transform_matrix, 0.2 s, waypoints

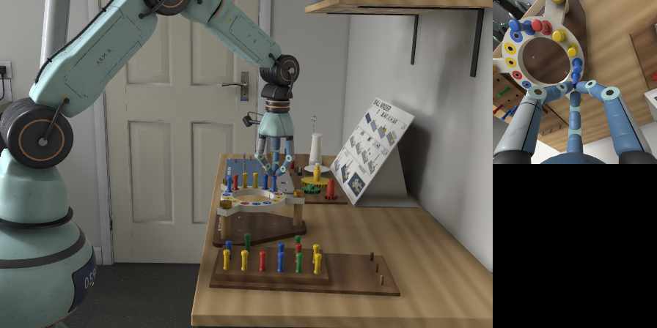R 455 266 144, -1 0 -100, 92 39 -1, 7, tips 0 -12 146, 10 6 146, -9 6 146. Base. Camera 350 -990 485, 2 97 -25, 100 -2 2
matrix: -0.393 0.920 -0.012 0.455 0.920 0.393 -0.004 0.266 0.001 -0.012 -1.000 0.144; gripper: 0.007; thumb: 0.000 -0.012 0.146; index: 0.010 0.006 0.146; middle: -0.009 0.006 0.146
base: 0.000 0.000 0.000

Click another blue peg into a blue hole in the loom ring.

matrix: -0.393 0.920 -0.013 0.441 0.920 0.393 -0.005 0.233 0.001 -0.014 -1.000 0.152; gripper: 0.020; thumb: 0.000 -0.019 0.146; index: 0.016 0.010 0.146; middle: -0.016 0.009 0.146
